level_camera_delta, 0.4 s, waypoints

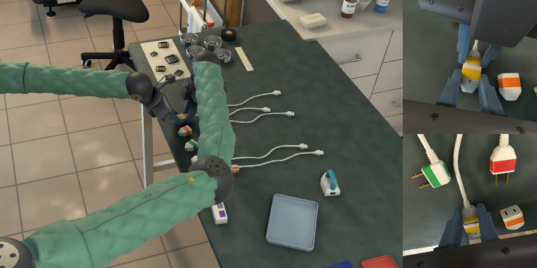R 9 1195 1344, -25 96 -10, 36 0 -93, 23. L -27 1192 1330, 57 79 22, 36 0 -93, 27. Camera 1210, 3 69 72, 100 -5 0

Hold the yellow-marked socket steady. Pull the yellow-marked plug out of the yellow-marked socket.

R510500504500500500477 L499500500500500500473
